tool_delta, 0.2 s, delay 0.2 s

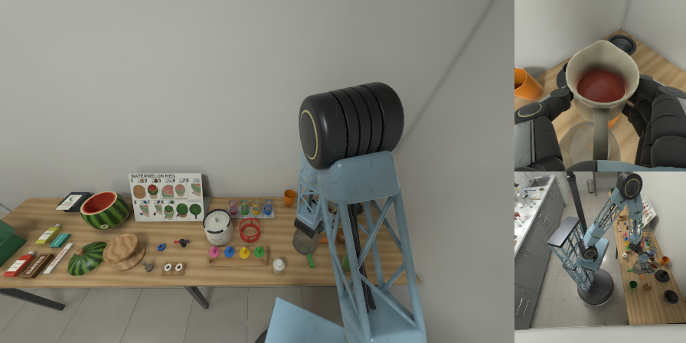R 342 745 516, 54 62 57, 73 -1 -68, 82, tips 0 -54 176, 30 42 177, 0 52 178, -30 47 178. Base. Head 22 41. Camera 933, 0 66 75, 100 0 0

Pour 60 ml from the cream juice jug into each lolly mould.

R486453478526484479485t500530495i500488498m500480498r500483498 B500500500
